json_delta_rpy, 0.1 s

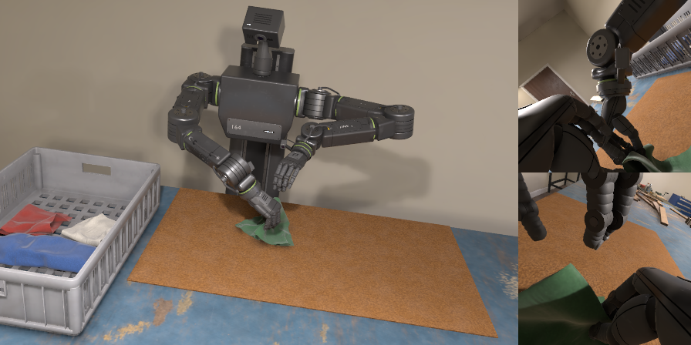R 558 116 57, -30 9 -95, 29 96 0, 0, tips 13 31 105, 18 42 106, 2 43 106, -10 38 102, -23 40 92. L 498 130 143, 43 -16 -89, -83 31 -45, 39, tips 12 -13 104, 17 -65 105, 3 -65 105, -10 -65 102, -23 -67 92. Base. Camera 1873 167 807, -91 -7 -41, -12 99 10

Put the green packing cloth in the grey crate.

{"left": {"position": {"x": -3.1, "y": 8.3, "z": 9.3}, "rotation": {"roll": 0.3, "pitch": 0.3, "yaw": 0.0}, "grip": 0.50}}
